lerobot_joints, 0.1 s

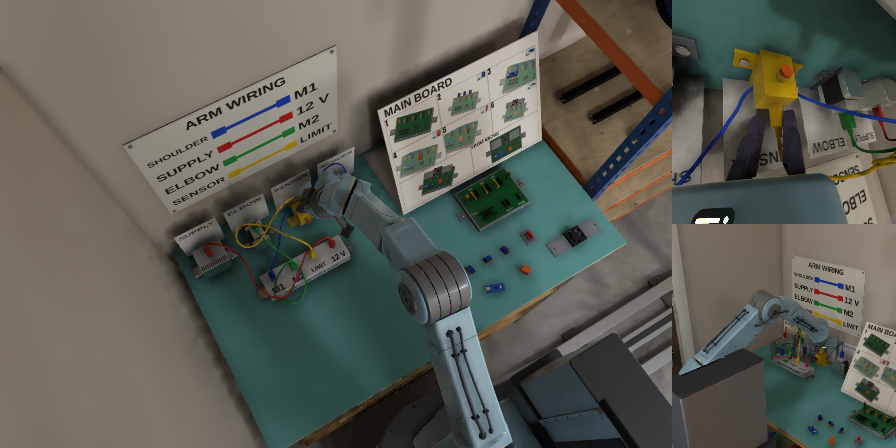R joints 99 50 7 80 36 34 -87, 81 -700 75, 38 -48 -79, 79 61 0, 23. Torso joints 510. Base. Camera 267 -184 1306, -18 -33 -93, -87 50 -1
{"j1.pos": 98.8, "j2.pos": 50.1, "j3.pos": 6.8, "j4.pos": 79.7, "j5.pos": 35.8, "j6.pos": 33.7, "j7.pos": -87.5, "grip.pos": 32, "t1.pos": 509.8, "forward.pos": 0.0, "left.pos": 0.0, "turn_left.pos": 0.0}

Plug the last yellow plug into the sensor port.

{"j1.pos": 99.2, "j2.pos": 49.0, "j3.pos": 6.9, "j4.pos": 80.6, "j5.pos": 35.6, "j6.pos": 34.1, "j7.pos": -87.7, "grip.pos": 32, "t1.pos": 509.8, "forward.pos": -0.2, "left.pos": 0.0, "turn_left.pos": 0.0}
